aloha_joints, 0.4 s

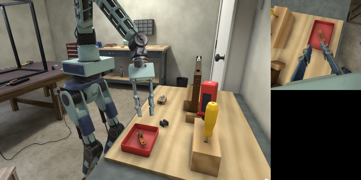R joints 44 45 35 109 -90 36 -75, 570 -244 108, 33 -38 -86, -76 -65 0, 34. Torso joints 416. Camera 835 -728 398, -50 79 -35, 85 53 -3
[0.773, 0.786, 0.607, 1.896, -1.571, 0.628, -1.308, 0.24, 0.416]

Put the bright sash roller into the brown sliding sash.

[0.570, 0.772, 0.657, 1.957, -1.482, 0.848, -0.996, 0.24, 0.416]
